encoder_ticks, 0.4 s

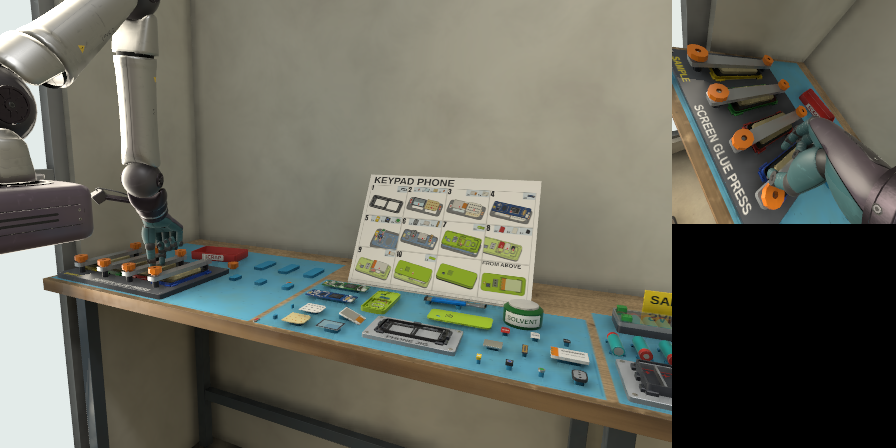R joints -4 49 7 126 -17 -30 -6, 445 130 858, 0 0 -100, 86 51 0, 21, tips 20 23 124, 15 73 125, 6 44 74, -10 40 66, -21 39 59. Torso joints 766. Base. Camera -267 -685 1130, 89 43 -17, 44 -90 2
2001,2603,2131,3476,1853,1710,1981,21,20,23,124,15,73,125,6,44,74,-10,40,66,-21,39,59,766,0,0,2048

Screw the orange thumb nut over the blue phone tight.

2053,2599,2125,3519,1804,1673,1973,20,12,24,125,16,73,125,6,43,73,-10,41,65,-21,39,59,766,0,0,2048
